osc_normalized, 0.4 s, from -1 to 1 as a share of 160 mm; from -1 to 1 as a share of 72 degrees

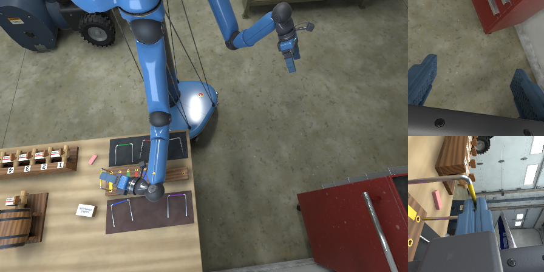R 128 -731 128, -97 -21 -10, -9 -7 99, 4. L 606 98 206, 62 -14 -77, 4 -98 21, 94. Base. Camera 545 -663 964, -16 31 -94, 88 48 0

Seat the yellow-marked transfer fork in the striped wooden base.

[-0.001, -0.002, -0.043, 0.000, 0.000, 0.000, 1.00, 0.000, 0.000, 0.000, 0.000, 0.000, 0.000, -1.00, 0.000, 0.000, 0.000]
